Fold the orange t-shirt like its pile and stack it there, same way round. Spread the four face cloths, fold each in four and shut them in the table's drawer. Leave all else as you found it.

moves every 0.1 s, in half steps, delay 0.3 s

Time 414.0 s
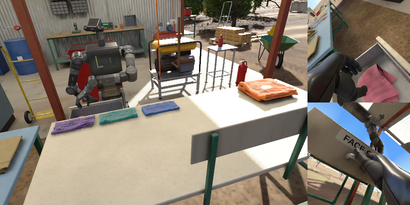C529 R366720617526539412502408460000t564596580i523582605m505584611r487583606l476537555e294674661 L353673573500600499597500524037t515479624i521427625m504427625r487426622l472424610e451627604

L555454515
L552458514
L536472510
hold
hold
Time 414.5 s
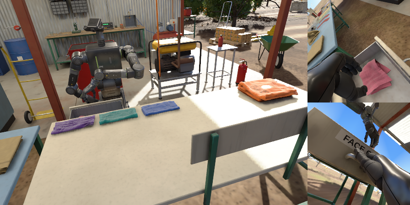C529 R366720617526539412502408460000t564596580i523582605m505584611r487583606l476537555e294674661 L368661577500600500597500524037t515479624i521427625m504427625r487426622l472424610e467621606

hold
L503496501t500501500i500499500m500499500r500499500l500499500
R501498506 L517490493t500507500i500494500m500493500r500494500l500493500
R503496501 L534480483498500501500t500512500i500488500m500488500r500488500l501490500e525484507
R503486501 L543476475t500515500i500486500m500486500r500486500l501490500
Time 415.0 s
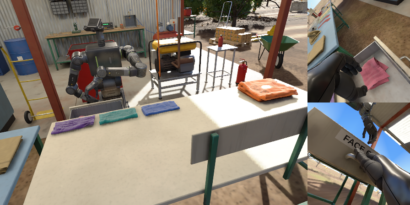C529 R366720617526539412502408460000t564596580i523582605m505584611r487583606l476537555e294674661 L371659577500600500597500524037t515479624i521427625m504427625r487426622l472424610e468621607

R501478502r500497500 L545474474497500499500m500490500l501494500
R502472503 L543476475497500499500
R501470502 L543476475t500502500l500497499
R502468503 L545476474498500501500
R500470504 L545476474498500501500
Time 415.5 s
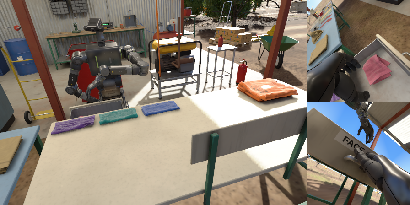C529 R366718617526538411502408461000t564596580i523581605m505584611r487579605l476537555e294673661 L378655573500600499597501524065t515493624i521413626m504413625r487412622l473412610e473618608

R497472506497494499500 L545476474498500501500
R493474508497488499500 L542478473498500501500
R492474509497486499500 L538488469497500499500
R492474509498486501500 L536496463
R496478509492486509500 L534500459497500499500
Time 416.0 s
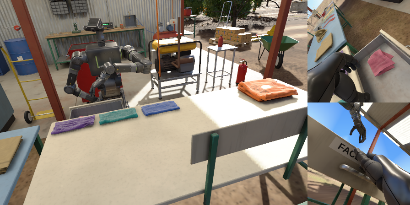C529 R366711617527537411502408462000t564596580i523581605m505584611r487579605l476537555e290671661 L389649567499600497597501524069t515495624i521411626m504411625r487411622l473412609e479615611

R501482506486486520500 L534502459496500500500
R503484505480488525500 L534504459
R503486505481488527500 L534502459497500499500
R503486505479488528500 L534502459497498499500e501492497
R505484504481488527500 L534500459
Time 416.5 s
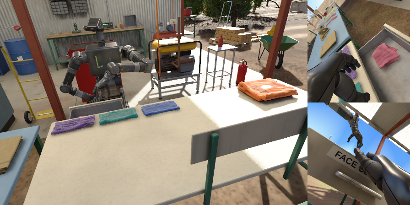C529 R365705620535534413514406469000t564596580i523581605m505584611r487579605l476537555e282666657 L399648557499600494597502524069t515495624i521411626m504411625r487411622l473412609e481615612

R503484505480488525500 L534502459496500498500
R503484505480488525500 L534500459495500499500
R504486507481488527500 L534502459
R504484507481488527500 L534502459497500499500
R506482506480490525500 L533502460497500499500
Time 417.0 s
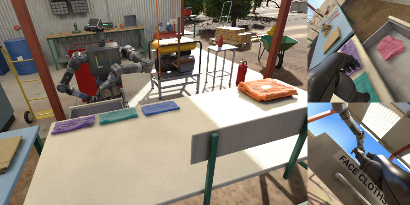C529 R366702621537528411536408486000t564596580i523581605m505584611r487579605l476537555e278664654 L406649548500600492597502524069t515495624i521411626m504411625r487411622l473412609e481614611

R507480505478494522500 L534500459
R508476507477496520500 L536500458496500500500
R509476508477496520500 L535500461
R509476508478496522500 L534502462496500498500
R508480507480496521500 L532502463
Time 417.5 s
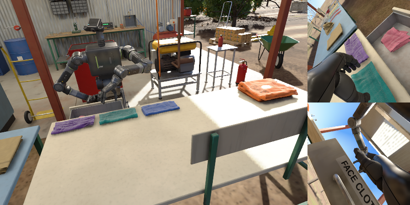C529 R367698622539521410556417505000t564596580i523581605m505584611r487579605l476537555e273660651 L415650538501599490597502524069t515495624i521411626m504411625r487411622l473412609e478614610

R506486506486498512500 L520500475497500499500
hold
L503498501
hold
hold
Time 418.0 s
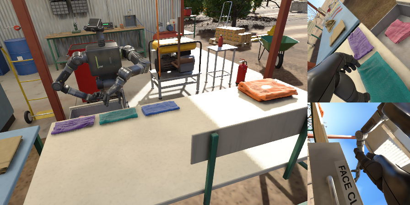C529 R369692624539511408568429520000t564596580i523581605m505584611r487579605l476537555e271657650 L422650528501599487597502524069t515495624i521411626m504411625r487411622l473412609e474613608

hold
hold
R502500499 L502500499
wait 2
R500498500
hold
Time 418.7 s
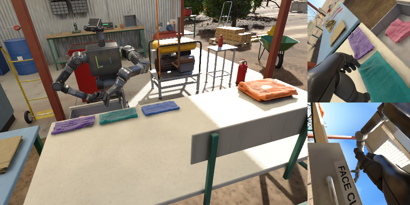C529 R369693624539511408568429520000t564596580i523581605m505584611r487579605l476537555e271657650 L422650528501599487597502524069t515495624i521411626m504411625r487411622l473412609e474613608

hold
R505490504492498509500 L514500485
R508482507484496516500 L525502472497500499500
R512474505479498519500 L525502472
R514474501479500519500 L515502482
R518472499479500519500 L509502488
R518470499478500517500 L507502489
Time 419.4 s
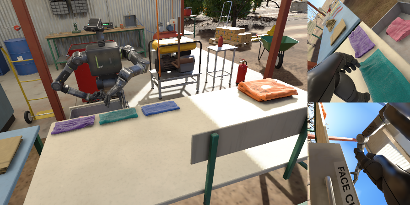C529 R370690624539507408572436526000t564596580i523581605m505584611r487579605l476537555e270656649 L425651525501599486597502524069t515495624i521411626m504411625r487411622l473412609e471612606

R518470499479500516500 L508504491
R518470499479500516500 L508504491
R524468493482502517500 L508504491
R529464486484502516500 L507502489
R532462484485502513500 L507504489
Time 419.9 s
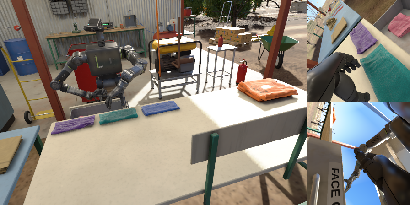C529 R373684624539497408580451535000t564596580i523581605m505584611r487579605l476537555e268654649 L427652522502599486597502524069t515495624i521411626m504411625r487411622l473412609e469612605

R535460480485502513500 L507504489
R547458469490504515500 L508504491
R559456454496506514500 L507502492
R556466454505504509500 L508504491
R548480459511504503500 L507504489
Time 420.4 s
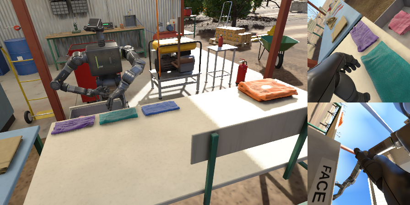C529 R381674620538488408587469539000t564596580i523581605m505584611r487579605l476537555e270656650 L429653518502599486597502524069t515495624i521411626m504411625r487411622l473412609e464610603

R541490463514504501500
R539492464516504500500e538530513
R539494464521502497500e542530517
R537496467523502496500e545530525
R523498480517502497500
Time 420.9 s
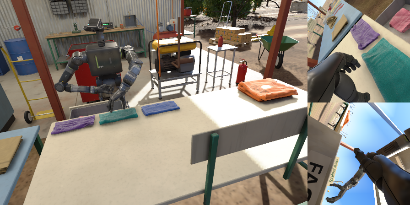C529 R393669609534496406590472533000t564596580i523581605m505584611r487579605l476537555e279664654 L430654516501599486597502524069t515495624i521411626m504411625r487411622l473412609e459609601

hold
R501498502
hold
hold
hold
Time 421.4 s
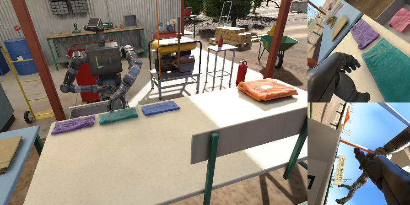C529 R399668603533507406590466528000t564596580i523581605m505584611r487579605l476537555e285668658 L430654516502599486597502524069t515495624i521411626m504411625r487411622l473412609e459609601

hold
L501496502
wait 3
R515498487511502498500
R530498471520504495500
R536496463528506493500
R535496464531504494500
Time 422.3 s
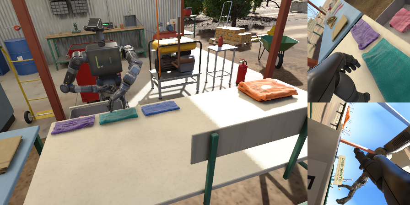C529 R399669603532508406590466528000t564596580i523581605m505584611r487579605l476537555e286669659 L430654516502599486597502524069t515495624i521411626m504411625r487411622l473412609e459609601

R533496465532504495500
R530498464532504495500
R527498463531502498500
R523496464528502500500
R523492464526500501500
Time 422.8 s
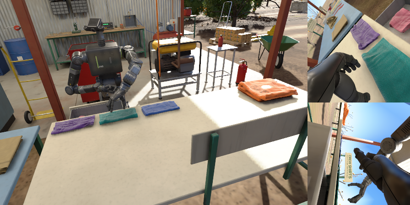C529 R407669594529529409589457515000t564596580i523581605m505584611r487579605l476537555e298676652 L430654516502599486597502524069t515495624i521411626m504411625r487411622l473412609e459609601

R520494463526500501500
R517492462524500505500
R513492462521500509500
R510490462519498510500
R509490460519496510500
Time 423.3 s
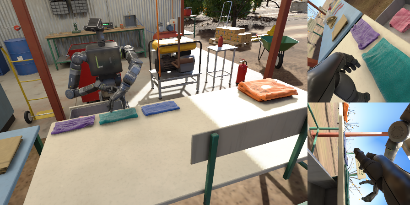C529 R413669585528550418589455503000t564596580i523581605m505584611r487579605l476537555e305676634 L430654516502599486597502524069t515495624i521411626m504411625r487411622l473412609e459609601

R506488462516496512500
R503488461515496514500
R501488462513496515500
R501486462513494515500
R500486463514492517500
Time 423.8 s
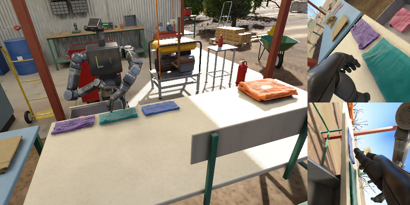C529 R415668576525563426593462499000t564596580i523581605m505584611r487579605l476537555e308672619 L430654516502599486597502524069t515495624i521411626m504411625r487411622l473412609e459609602

R497486463514492517500
R497484463513492518500
R495484464513492518500
R493484465512490516500
R491484464513490515500
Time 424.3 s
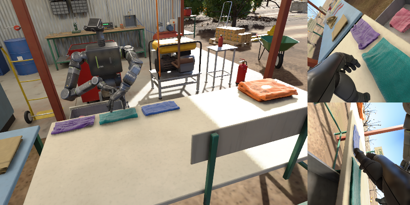C529 R415665566518575437597478501000t564596580i523581605m505584611r487579605l476537555e312661600 L430654516502599486597502524069t515495624i521411626m504411625r487411622l473412609e460609602

R489484465513490515500
R492482463516490516500
R503484461519488512500
R517484458522486510500
R525486455523484508500
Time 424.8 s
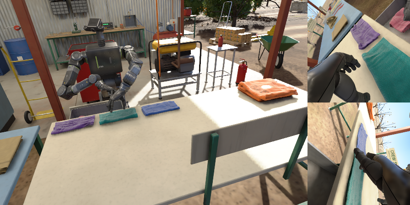C529 R413662557511584446599491507000t564596580i523581605m505584611r487579605l476537555e313650589 L430654516502599486597502524069t515495624i521411626m504411625r487411622l473412609e460609602

R528484452525484507500
R528486452525484507500
R525486455523486508500
R517490474515490505500
R507494492
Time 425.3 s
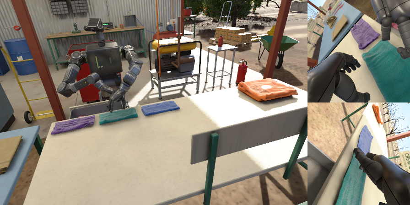C529 R417659546509593465598497519000t564596580i523581605m505584611r487579605l476537555e324640581 L430654516502599486597502524069t515495624i521411626m504411625r487411622l473412609e460609602

hold
hold
hold
L500498504
R498498501 L499498505
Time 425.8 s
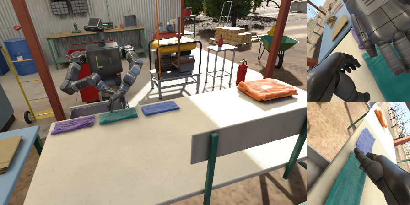C529 R420658542508596474597499524000t564596580i523581605m505584611r487579605l476537555e329636579 L430654516502599486597502524069t515495624i521411626m504411625r487411622l473412609e460609602

hold
hold
hold
R499498503t502497501i500500502
Rt512479514i499505511m500503503r500501502l500499501
